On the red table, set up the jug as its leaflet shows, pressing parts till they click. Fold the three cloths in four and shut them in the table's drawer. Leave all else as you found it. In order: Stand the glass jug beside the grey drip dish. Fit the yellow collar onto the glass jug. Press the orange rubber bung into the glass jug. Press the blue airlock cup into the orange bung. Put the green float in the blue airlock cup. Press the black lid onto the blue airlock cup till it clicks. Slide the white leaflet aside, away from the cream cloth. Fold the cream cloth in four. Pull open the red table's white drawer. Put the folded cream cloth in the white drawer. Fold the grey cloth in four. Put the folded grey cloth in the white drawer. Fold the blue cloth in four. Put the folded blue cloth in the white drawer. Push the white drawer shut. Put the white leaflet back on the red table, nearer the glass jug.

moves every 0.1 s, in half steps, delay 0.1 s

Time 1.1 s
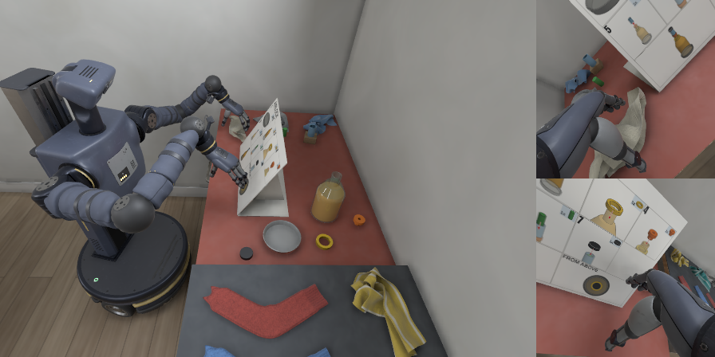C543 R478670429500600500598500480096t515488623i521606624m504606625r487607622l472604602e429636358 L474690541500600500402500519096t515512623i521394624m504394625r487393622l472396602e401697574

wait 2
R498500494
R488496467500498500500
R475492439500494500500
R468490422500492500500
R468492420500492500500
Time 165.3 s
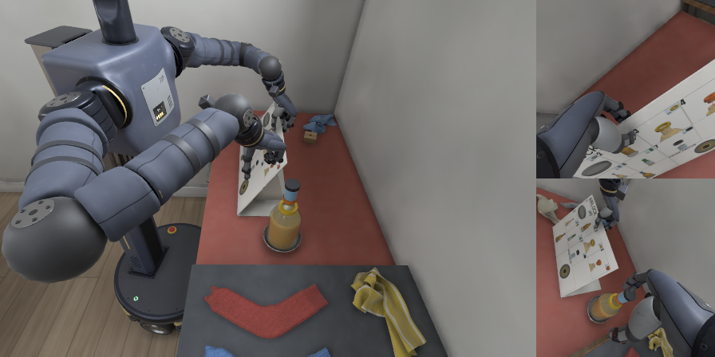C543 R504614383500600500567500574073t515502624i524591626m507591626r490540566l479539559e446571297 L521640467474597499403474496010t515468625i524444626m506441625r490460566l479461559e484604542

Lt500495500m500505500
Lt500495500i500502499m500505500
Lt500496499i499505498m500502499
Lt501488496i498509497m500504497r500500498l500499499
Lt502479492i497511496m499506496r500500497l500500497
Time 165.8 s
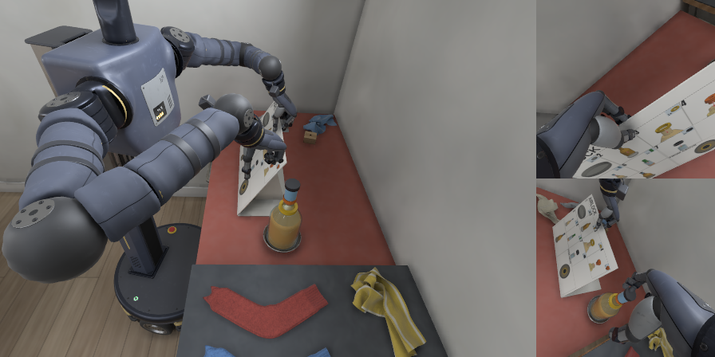C543 R504614383500600500567500574073t515502624i524591626m507591626r490540566l479539559e446571297 L521640467474597499403474496001t515464625i524448626m506448625r490460566l479461559e485603542

L500500500t503476490i497510496m499507496l501500497
Lr500500497l501500497
Lt503478491i497511496r500500497
L498498500r500500497l500500498
L498496500t502479491i496512495r500500497l500500498
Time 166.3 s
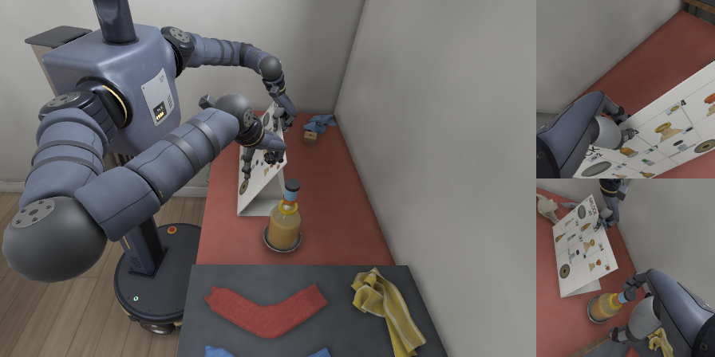C543 R504614383500600500567500574073t515502624i524591626m507591626r490540566l479539559e446571297 L521640467474597499404474496000t515463624i525449626m505449624r490460561l479461555e485604542

L498496500
Lr500499497l500499498
L498496500
hold
L498496500t503477491i498510496m500505497r499499499l500499499
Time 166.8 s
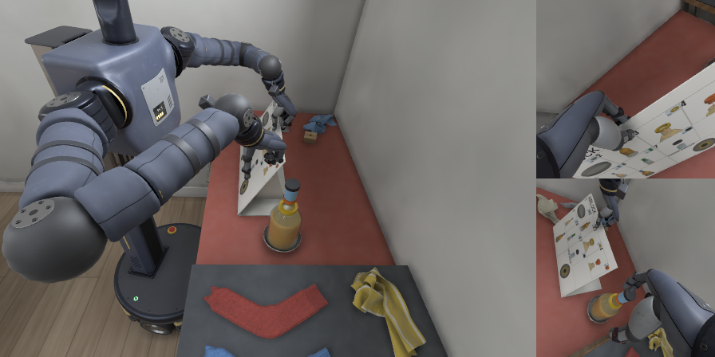C543 R504614383500600500567500574073t515502624i524591626m507591626r490540566l479539559e446571297 L520639467474596499404474496000t514464624i523451625m505450624r491459557l479460552e485603542

hold
hold
Li497509496r500499499l500499499
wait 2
L506498500
L514498499500502498500
L518498501
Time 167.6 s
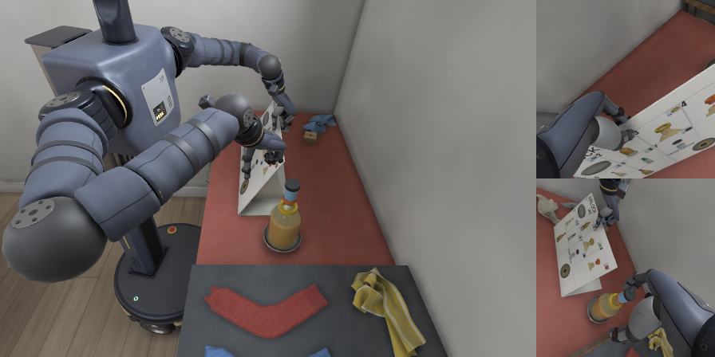C543 R504614383500600500567500574073t515502624i524591626m507591626r490540566l479539559e446571297 L520639467474596499404474496000t515464624i525451625m505450624r490458556l478458551e485603542

L520498500
L522496500
L522496500
L524498502500500496500
L526498502
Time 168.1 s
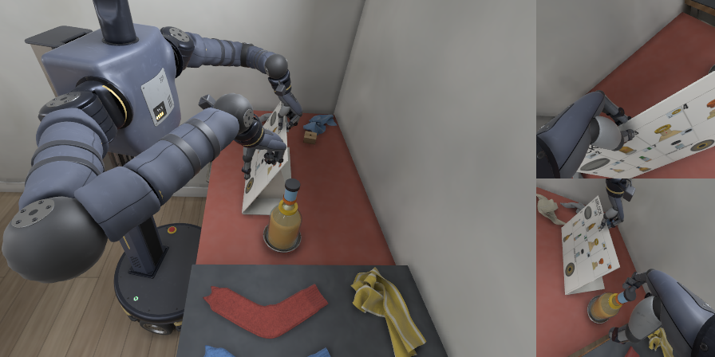C543 R504614383500600500567500574073t515502624i524591626m507591626r490540566l479539559e446571297 L526638467474597499404474497000t514464624i524451625m506450624r490458556l478458551e486603540

L528498500
L528498500
L530498500t505477490r500499500
L530498502
L530498502
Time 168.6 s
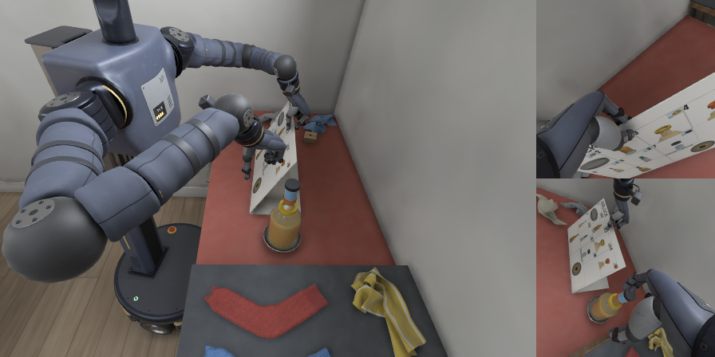C543 R504614383500600500567500574073t515502624i524591626m507591626r490540566l479539559e446571297 L534638467475597499403475497000t514464624i524451625m506450624r490458556l478458551e488604538

L530498502
L530498502
L530498502
L530498500
L530500500
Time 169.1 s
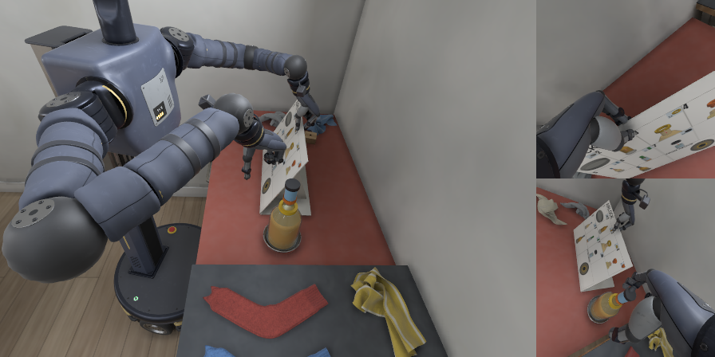C543 R504614383500600500567500574073t515502624i524591626m507591626r490540566l479539559e446571297 L542638467475597499403475496000t515464624i524451625m506450624r490457556l478458551e491604535

L528500502
L526498502
L524498500
L524500500
L522500500
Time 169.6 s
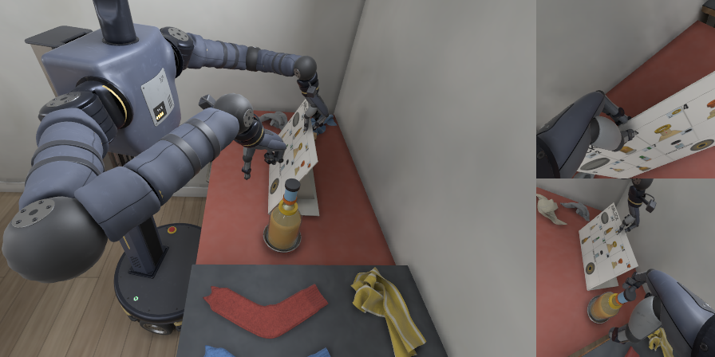C543 R504614383500600500567500574073t515502624i524591626m507591626r490540566l479539559e446571297 L550638468475597499403475497000t515464624i524451625m506450624r490457556l478458551e493604532

L520498500
L518498501
L514498501e506492496
L508500501
hold
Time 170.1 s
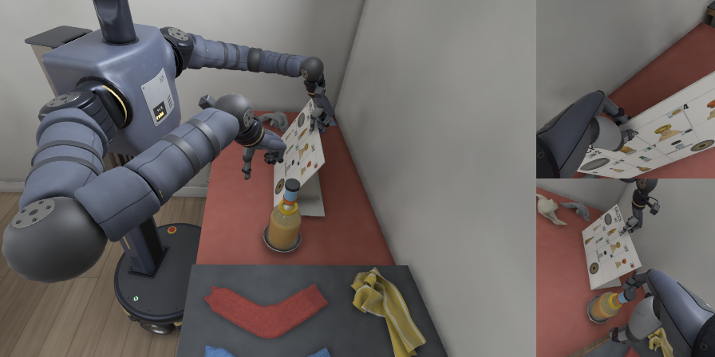C543 R504614383500600500567500574073t515502624i524591626m507591626r490540566l479539559e446571297 L555638468475597499403475497000t515464624i524451625m506450624r490457556l478458551e495603530

hold
L506500500500500500500
L512500501498498502500
L518500501
L520500500
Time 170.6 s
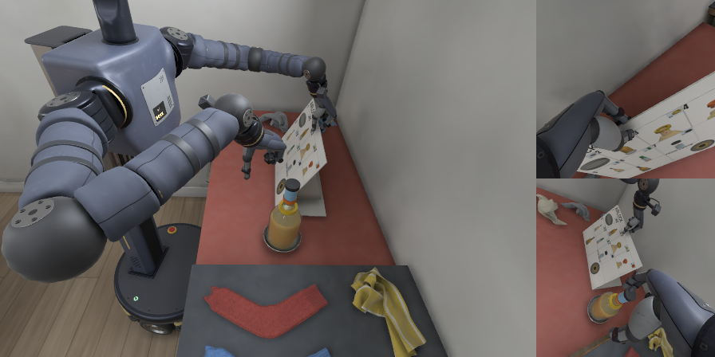C543 R504614383500600500567500574073t515502624i524591626m507591626r490540566l479539559e446571297 L557638468474597499404474496000t515464624i524451625m506450624r490457556l478458551e496603529

L522500500
L522500500
L524500500
L526500500
L528500502
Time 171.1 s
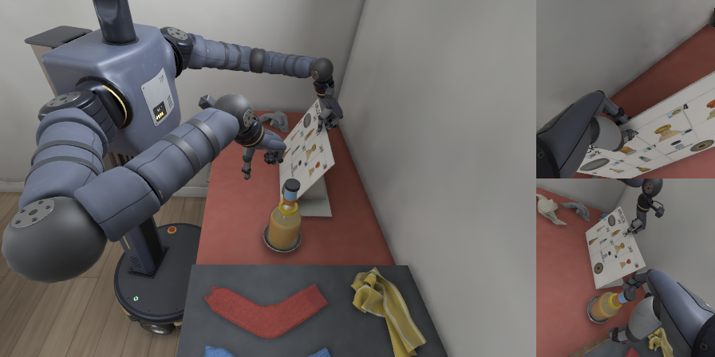C543 R504614383500600500567500574073t515502624i524591626m507591626r490540566l479539559e446571297 L563639468474596498404474496000t515464624i524451625m506450623r490457556l478458551e498603526

L530500502t506476491i496510496m500504498
L530498502
L530498502
L532496502
L532496500
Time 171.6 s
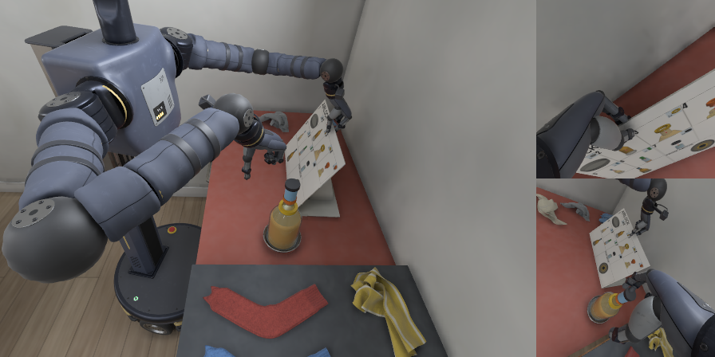C543 R504614383500600500567500574073t515502624i524591626m507591626r490540566l479539559e446571297 L571639469473596498404473496000t515463624i523450626m506449624r490457556l478458551e501602522

L532496502
L532496502
L530494502
L530496500
L528496502t505477490m500506497
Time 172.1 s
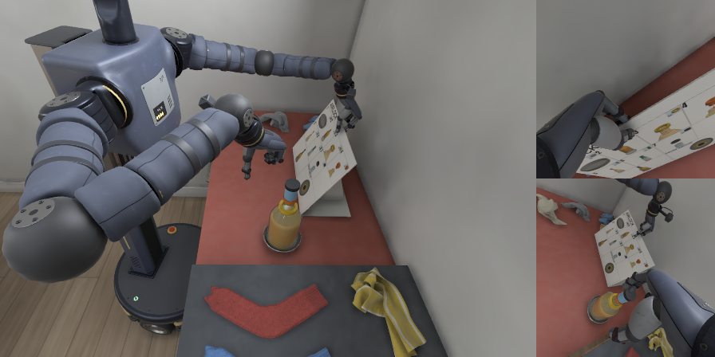C543 R504614383500600500568500574073t515502624i524591626m507591626r490540566l479539559e446571297 L580638469474596498404473496000t515463624i523450626m506449624r490457556l478458551e505600516

L526498500
L524500500
L522502500
L522504502
L520506500
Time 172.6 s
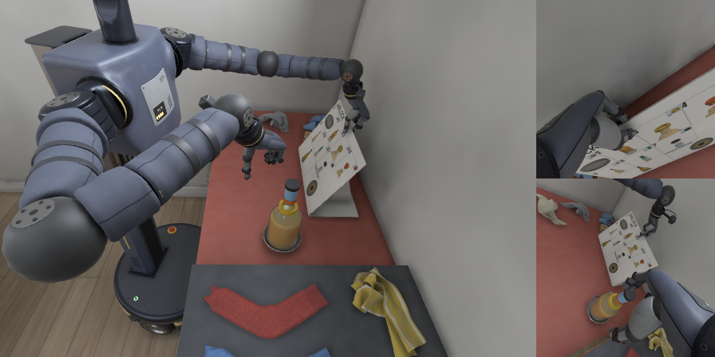C543 R504614383500600500567500574073t515502624i524591626m507591626r490540566l479539559e446571297 L587638469474596498404474496000t515462624i523450626m507449624r490457556l478458551e507599510

L516506501
L512506501
L506504502
hold
hold
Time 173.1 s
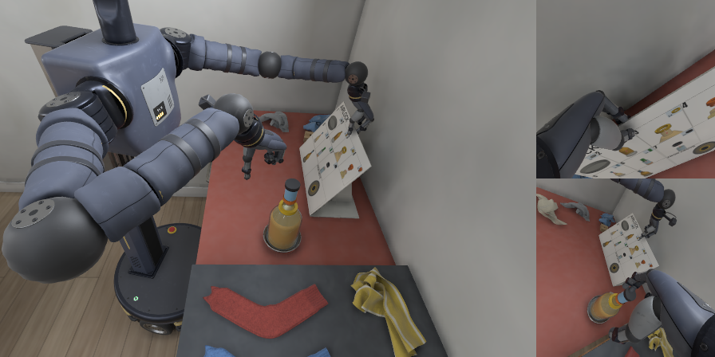C543 R504614383500600500567500574073t515502624i524591626m507591626r490540566l479539559e446571297 L591640469474596498404474496000t515463624i523450626m507449624r490457556l478458551e509598506

L500502500502500500500t504482494i498508497m499504498
Lt501494498i499503499m500502499
Lt500501500i500499500m500499500
Lt500502500i500498500m500498500
Lt500503500i500496500m500497500
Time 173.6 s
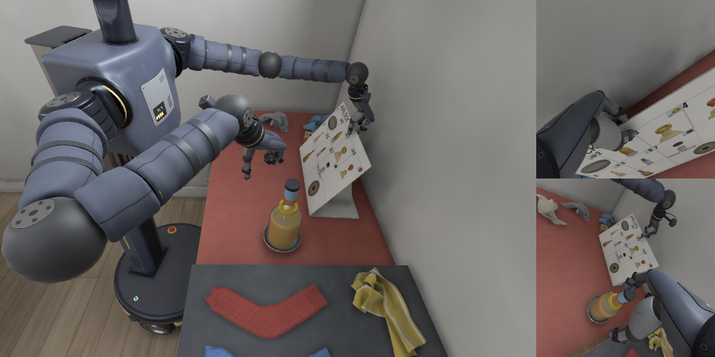C543 R504614383500600500567500574073t515502624i524591626m507591626r490540566l479539559e446571297 L591640469473596499404473496001t515465624i524449626m507448624r490457556l478458551e509598505

Lt500503499i500495500m500495500
Lt501511499i501481499m500487500r500501502l500502504
Lt501519500i501472498m500480501r500502506l500501503
Lt500516500i500474497m500481501r500501504l501502506
Lt500508500i500487499l501500503
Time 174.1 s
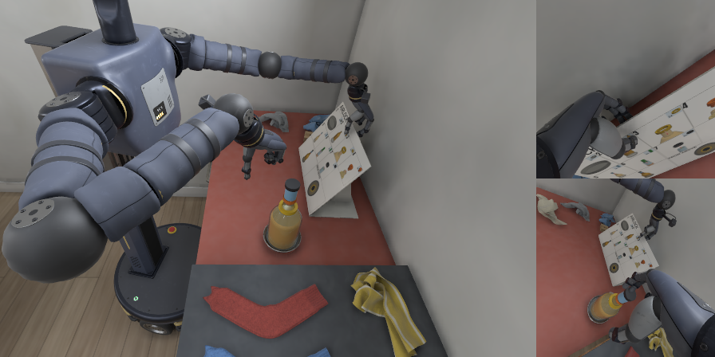C543 R504614383500600500567500574073t515502624i524591626m507591626r490540566l479539559e446571297 L591640469474596499404474496036t516480624i524429625m507430625r490459560l478460554e509598505

Li500498501r500500502l500500503
Ll500500502
Lr500500502
Lr500500502l500500501
Lr500500502l500500501
Lr500500502
hold
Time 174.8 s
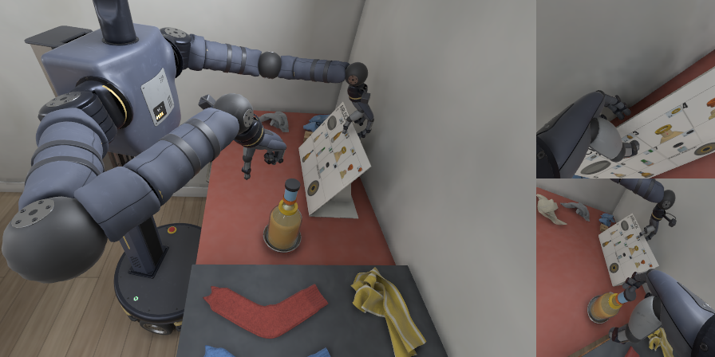C543 R504614383500600500567500574073t515502624i524591626m507591626r490540566l479539559e446571297 L591640469474596499404474496047t515485624i524422625m507423625r490459565l478460559e509598505

L500498500r500501501l501501501
L504488500r500501501
L508480499
L510476499
L510474501
L510474501
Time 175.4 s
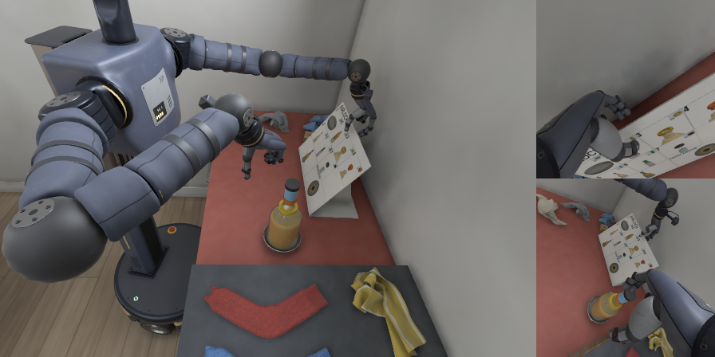C543 R504614383500600500567500574073t515502624i524591626m507591626r490540566l479539559e446571297 L592637469474596499404474496047t515485624i524422625m507423625r490460566l479461560e510596504

L510476501
L510476499
L508476501
L502470500
L492466499
